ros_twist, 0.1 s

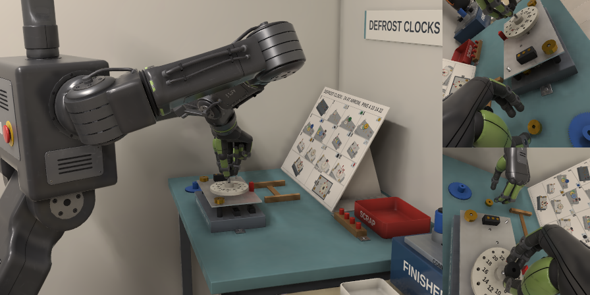R 457 0 123, 1 0 -100, 85 53 1, 17, tips 15 29 124, 24 61 126, 6 61 126, -10 41 57, -22 41 51. L 577 194 59, 1 -1 -100, 11 99 0, 31, tips 15 -24 124, 24 -70 125, 6 -70 125, -10 -40 66, -22 -39 60. Base. Camera -305 -1091 514, 54 80 -24, 82 -57 -3

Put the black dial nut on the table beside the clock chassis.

right_twist: {linear: {x: 0.020, y: -0.104, z: 0.013}, angular: {x: 0.04, y: -0.01, z: -0.28}}
right_gripper: {position: 0.002}
right_thumb: {thumb_x: 0.000, thumb_y: 0.000, thumb_z: 0.000}
right_index: {index_x: 0.000, index_y: 0.000, index_z: 0.000}
right_middle: {middle_x: 0.000, middle_y: 0.000, middle_z: 0.000}
right_ring: {ring_x: 0.000, ring_y: 0.000, ring_z: 0.000}
right_little: {little_x: 0.000, little_y: 0.000, little_z: 0.000}
left_twist: {linear: {x: 0.000, y: 0.000, z: 0.000}, angular: {x: 0.00, y: 0.00, z: 0.00}}
left_gripper: {position: 0.030}
left_thumb: {thumb_x: 0.000, thumb_y: 0.000, thumb_z: 0.000}
left_index: {index_x: 0.000, index_y: 0.000, index_z: 0.000}
left_middle: {middle_x: 0.000, middle_y: 0.000, middle_z: 0.000}
left_ring: {ring_x: 0.000, ring_y: 0.000, ring_z: 0.000}
left_little: {little_x: 0.000, little_y: 0.000, little_z: 0.000}
cmd_vel: {linear: {x: 0.000, y: 0.000}, angular: {z: 0.00}}
